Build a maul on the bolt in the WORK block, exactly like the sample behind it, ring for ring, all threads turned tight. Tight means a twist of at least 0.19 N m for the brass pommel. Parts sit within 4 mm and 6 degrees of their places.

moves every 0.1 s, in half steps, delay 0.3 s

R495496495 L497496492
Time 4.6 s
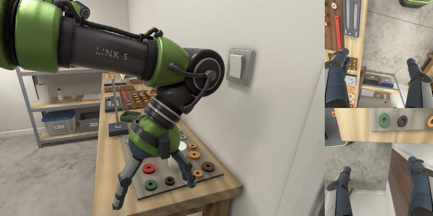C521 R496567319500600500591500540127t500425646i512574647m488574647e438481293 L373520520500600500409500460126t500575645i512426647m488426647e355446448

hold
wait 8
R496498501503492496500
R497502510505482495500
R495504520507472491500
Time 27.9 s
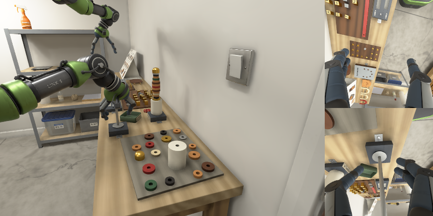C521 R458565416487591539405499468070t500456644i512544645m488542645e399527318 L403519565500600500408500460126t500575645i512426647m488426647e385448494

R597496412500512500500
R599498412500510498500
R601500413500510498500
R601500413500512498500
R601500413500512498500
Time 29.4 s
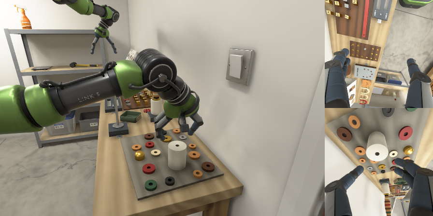C521 R511566370494591541401500487070t500456644i512543645m488542645e415525315 L403520565500600500408500460126t500575645i512426647m488426647e385448494

hold
hold
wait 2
R499508496
R499518494
R499534492
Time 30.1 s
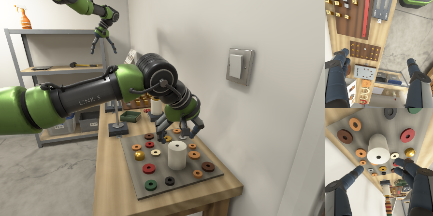C521 R511567370495591541401500487070t500456644i512543645m488542645e415525315 L403520565500600500408500460126t500575645i512426647m488426647e385448494

R501546492
R501554492
R501552494
R499540496
R498526498500500498500
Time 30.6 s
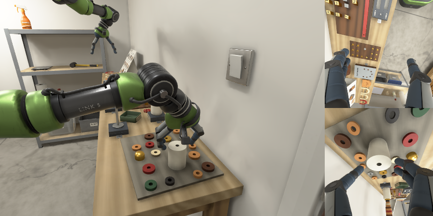C521 R511575369495591541401500487070t500456644i512543645m488542645e415525315 L403520565500600500408500460126t500575645i512426647m488426647e385448494

R498514498
hold
hold
hold
Rt500503495i500496494m500496494
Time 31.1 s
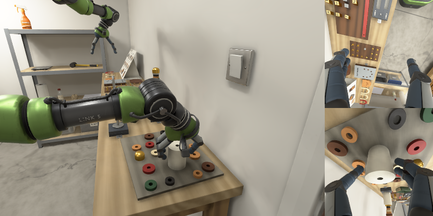C521 R511581369495591541401501487070t500456644i512543645m488542645e414525315 L403520565500600500408500460126t500575645i512426647m488426647e385448494

Rt500512485i500488485m500488485
Rm500489486
Rt500510490i500490490m500491491
Rt500499504i500502504m500502504
Rt500504505i500499506m500499505
Rt500510502i500495504m500494503
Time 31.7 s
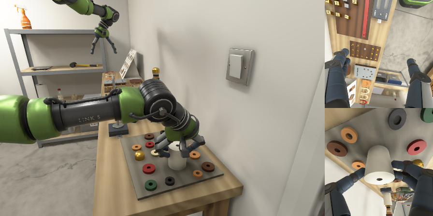C521 R511581369495591541401501487049t500466631i512532632m488532632e414525315 L403520565500600500408500460126t500575645i512426647m488426647e385448494

Rt500511499i500492500m500492500
R498498498t500511496i500491497m500492497
R498488498t500510496
R496472499
R486446510500498500500i500492497
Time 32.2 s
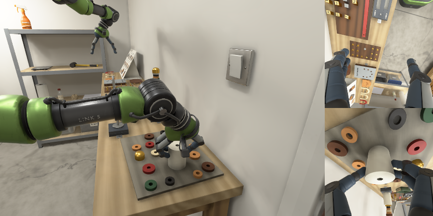C521 R511581369495591541401501487048t500468636i512533637m488532637e414525315 L403520565500600500408500460126t500575645i512426647m488426647e385448494

R470426524
R452414542500494500500
R438412556500492500500
R431412565500492500500
R428414567502492500500
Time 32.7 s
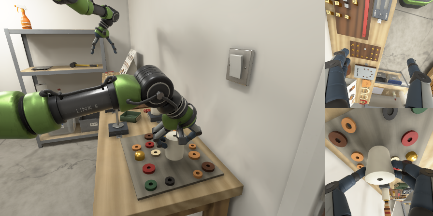C521 R507570372495591540401501486048t500468635i512533636m488532636e412525315 L403520565500600500408500460126t500575645i512426647m488426647e385448494

R428414567502492500500
R428414567502490502500
R428414567500490502500
R428414567500492500500
R426414567500492500500
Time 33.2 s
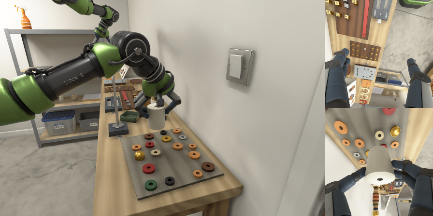C521 R492551387493591540402501480048t500468635i512533636m488532636e408526317 L403520565500600500408500460126t500575645i512426647m488426647e385448494

R426416567502492500500
R426416567502490502500
R426416567500490502500
R424420568500490502500
R422428572500492500500
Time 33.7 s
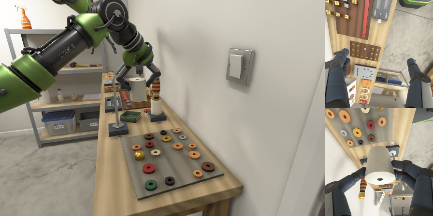C521 R476533403490591540403501474048t500468635i512533636m488532636e410525324 L403520565500600500408500460126t500575645i512426647m488426647e385448494

R419444576502494500500
R417462576
R424480566
R438492554500498500500
R461502533
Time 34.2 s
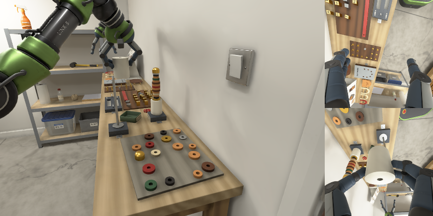C521 R458519421488591539405501469048t500468635i512533636m488532636e411522335 L403520565500600500408500460126t500575645i512426647m488426647e385448494

R482508514
hold
R499502496
hold
hold
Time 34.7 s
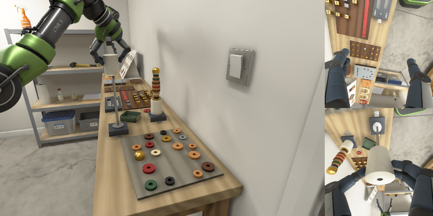C521 R451520427488591539405501468048t500468635i512533636m488532636e409521338 L403520565500600500408500460126t500575645i512426647m488426647e385448494

hold
R498500498
R500502498
R503506496
R503508496
R501508496
R498508498
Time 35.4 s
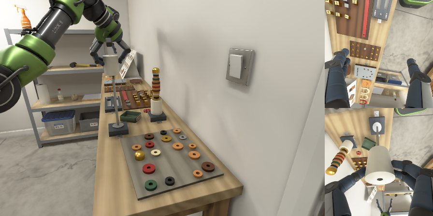C521 R451520427488591539405501468048t500468635i512533636m488532636e408521338 L403520565500600500408500460126t500575645i512426647m488426647e385448494

R498508498
R498508498
R499506496
hold
hold
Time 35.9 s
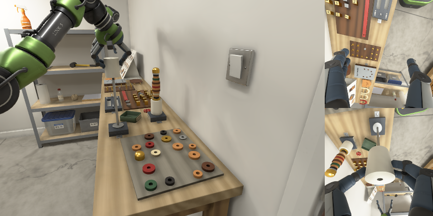C521 R452523427488591539405501468048t500468635i512533636m488532636e408521337 L403520565500600500408500460126t500575645i512426647m488426647e385448494

hold
R498508498
R498524498
R499550496
R499574496
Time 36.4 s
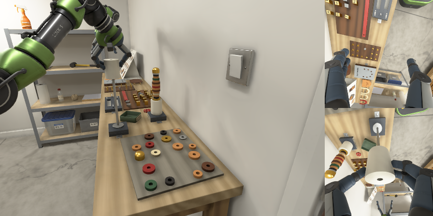C521 R452524427488591539405501468048t500468635i512533636m488532636e408522336 L403520565500600500408500460126t500575645i512426647m488426647e385448494

R499594496
R499606496
R499612496
R499614496
R500612498
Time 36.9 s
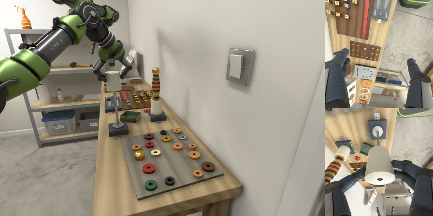C521 R452540427487591539405501468048t500468635i512533636m488532636e404524330 L403520565500600500408500460126t500575645i512426647m488426647e385448494

R500610498
R501602496
R499588496
R498566498
R498544498
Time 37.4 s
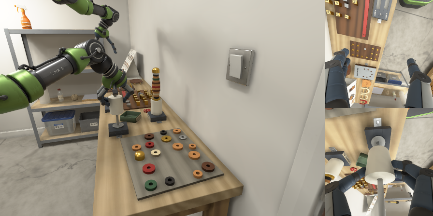C521 R452565427487591539405500468048t500468635i512533636m488532636e401526324 L403520565500600500408500460126t500575645i512426647m488426647e385448494

R499522496
R499508496
hold
hold
Rt500507497i500493497m500494498
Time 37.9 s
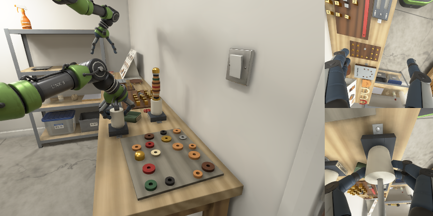C521 R452575427488591539405501468048t500468635i512533636m488532636e401526323 L403520565500600500408500460126t500575645i512426647m488426647e385448494

Rt500503499i500498499m500498499
Rt500499501i500501501m500501501
Rt500498504i500502504m500502504
Rt500497506i500502506m500502506
Rt500498506i500502506m500502506
Rm500502504
Rt500497502i500503502m500503502
Rt500496500i500503500m500504500
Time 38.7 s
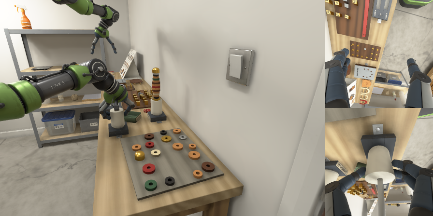C521 R452575427488591539405501468054t500464639i512536640m488535640e401526323 L403520565500600500408500460126t500575645i512426647m488426647e385448494

Rt500495500i500504500
R498496498m500503500
R498486498
R499474496
R501458490
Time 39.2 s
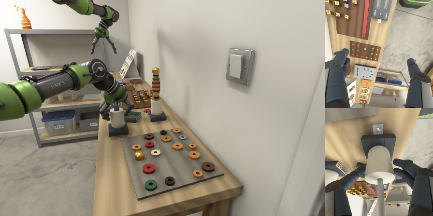C521 R452575427488591539405501468064t500459642i512540643m488540642e401526323 L403520565500600500408500460126t500575645i512426647m488426647e385448494

R505450478
R519458452
R534478426
R565498422500504500500
R590514433498506500500
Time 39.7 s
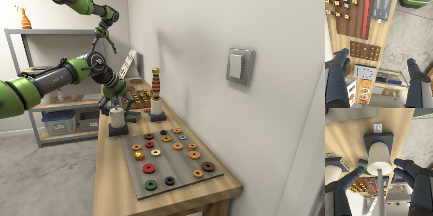C521 R453567424488591539405501468065t500459642i512540643m488541643e400526322 L403520565500600500408500460126t500575645i512426647m488426647e385448494

R611522454498510500500
R619528470498510500500
R622530476496512499500
R622528478496512497500
R620530476496512497500
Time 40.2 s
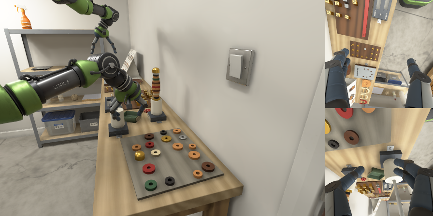C521 R472570412489592539404500472065t500459642i512540643m488541643e404526320 L403519565500600500408500460126t500575645i512426647m488426647e385448494

R614532477498510498500
R595536481
R571540485500504498500
R542536490
R517526494
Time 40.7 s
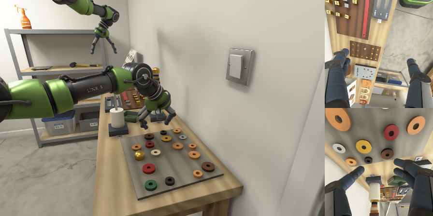C521 R498577408492592537402500480065t500459642i512540643m488541643e417522328 L403520565500600500408500460126t500575645i512426647m488426647e385448494

hold
R498504498
hold
hold
hold
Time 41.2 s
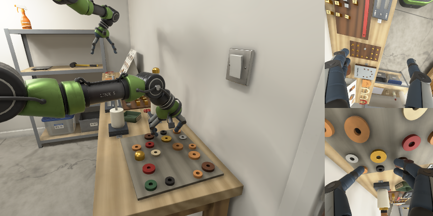C521 R503583407493592537402501480065t500459642i512540643m488541643e421520329 L403520565500600500408500460126t500575645i512426647m488426647e385448494

hold
R499506496t500503494i500497494m500496494
R499516496t500509489i500491490m500491490
R499530496t500504500i500497500m500497500
R499538496t500501497i500499497m500499497
R499534496t500503495i500497495m500497495
R499526496t500502493i500497493m500497493
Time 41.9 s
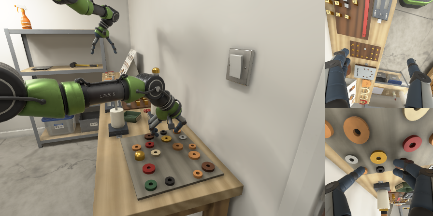C521 R503585406493592537402501480054t500464635i512534636m488534636e421520330 L403520565500600500408500460126t500575645i512426647m488426647e385448494

Rt500503494i500497494m500497494
Rt500501499i500499499m500500499
Rt500507497i500495499m500495498
Rt500512494i500492497m500492497
Rt500513494i500490497m500490497
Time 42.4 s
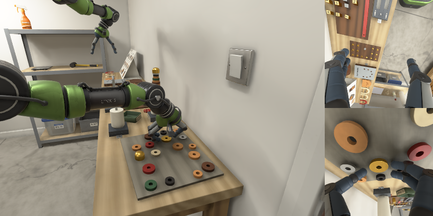C521 R503590406493592537402501481048t500467630i512531631m488531631e422520330 L403520565500600500408500460126t500575645i512426647m488426647e385448494

Rt500496501i500502500m500502500
Rt500502504i500495502m500495502
Rt500496504i500502502m500500502
Rt500505499i500496500m500496500
Rt500504498m500498499
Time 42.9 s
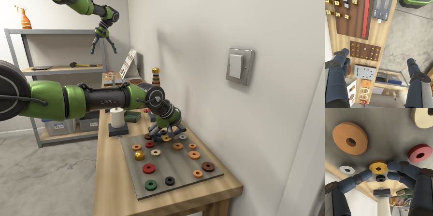C521 R503591406493592537402501481035t500474628i512526629m488526630e422520330 L403520565500600500408500460126t500575645i512426647m488426647e385448494

R498494498
R498480498t500502500
R490456501t500502500i500498500m500498500
R477428507500498500500t500502500i500497500
R460408513500496500500t500503500i500497500m500497500
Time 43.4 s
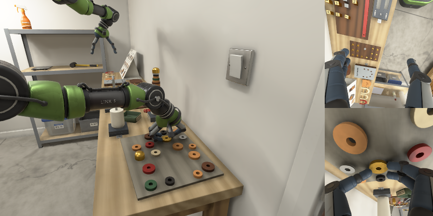C521 R503590406493592537402501480028t500478628i512523630m488522630e422520330 L403520565500600500408500460126t500575645i512426647m488426647e385448494

R447398519500494500500t500498502i500500501m500500501
R456426514t500503502i500496501m500496501
R475460509i500496501m500496501
hold
Rt500503498i500497499m500497499
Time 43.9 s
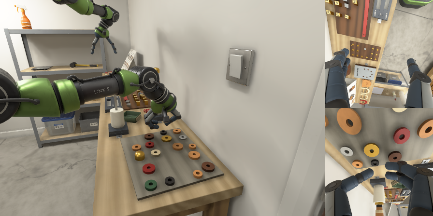C521 R495572409493593537402501478024t500480629i512521630m488520630e416522328 L403520565500600500408500460126t500575645i512426647m488426647e385448494

Rt500501500i500498500m500499500
hold
hold
R503504494t500493500i500506500m500506500
R511512491500502502500t500485500i500515500m500514500
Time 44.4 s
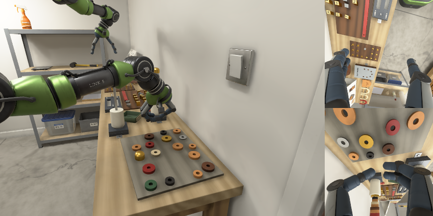C521 R495571410492593537402501478015t500484629i512516630m488516630e416522328 L403520565500600500408500460126t500575645i512426647m488426647e385448494

R526526487499504504500m500514500
R537538483497504504500t500490500
R541546481
R535544482
R522536487
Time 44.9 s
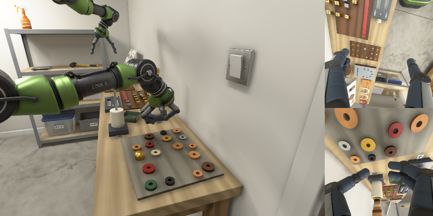C521 R499576408491593536402498480044t500469629i512530631m488529631e419521329 L403520565500600500408500460126t500575645i512426647m488426647e385448494

R509524493
R501514496
hold
hold
hold
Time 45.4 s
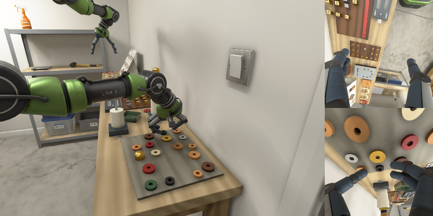C521 R503583406491593536402498480046t500468629i512531631m488530631e422520330 L403520565500600500408500460126t500575645i512426647m488426647e385448494

hold
R500506498
R500516498
R500528498
R498536498
R498534498
